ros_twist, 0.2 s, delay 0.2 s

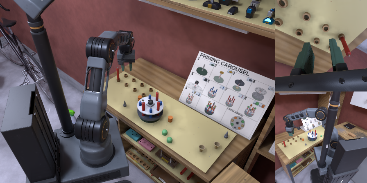R 303 435 161, 0 -1 -100, -96 29 0, 32. Base. Camera 79 -675 922, 19 74 -64, 97 -26 -2

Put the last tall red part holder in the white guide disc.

twist: {linear: {x: -0.065, y: 0.130, z: -0.030}, angular: {x: 0.00, y: 0.00, z: 0.00}}
gripper: {position: 0.032}
cmd_vel: {linear: {x: 0.000, y: 0.000}, angular: {z: 0.00}}
